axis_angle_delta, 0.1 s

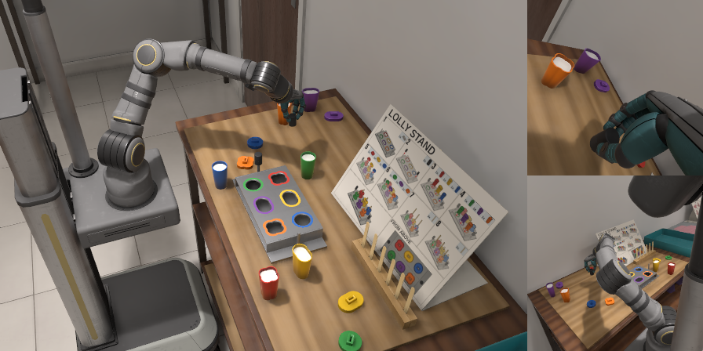R 548 -30 155, 4 -1 -100, 92 40 4, 14, tips 13 25 104, 19 52 106, 4 51 105. Base. Camera 49 -1163 1046, 25 70 -67, 94 -34 0

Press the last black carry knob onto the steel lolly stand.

position: -6.1 -2.2 3.2; rotation: -0.01 -0.01 -1.00 2.5; gripper: 0.0; thumb: 0.2 1.8 -0.6; index: -0.1 -1.0 -0.3; middle: 0.0 -0.8 -0.4
